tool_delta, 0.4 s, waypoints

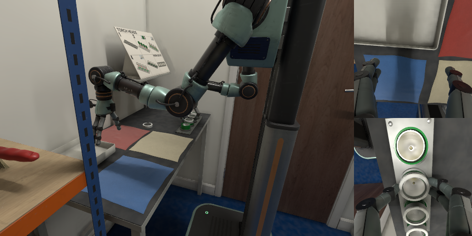R 92 417 1127, 0 100 0, -94 0 35, 52, tips 0 -33 145, 12 36 146, -12 36 146. L -273 336 715, 0 100 0, 32 0 95, 126, tips 0 75 145, 12 -74 147, -12 -74 147. Base. Camera 1216, 1 34 94, 100 -3 0

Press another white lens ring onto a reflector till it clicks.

R500499497501500501485t500515497i500487498m500487498 L500501500500500500500 B500500500
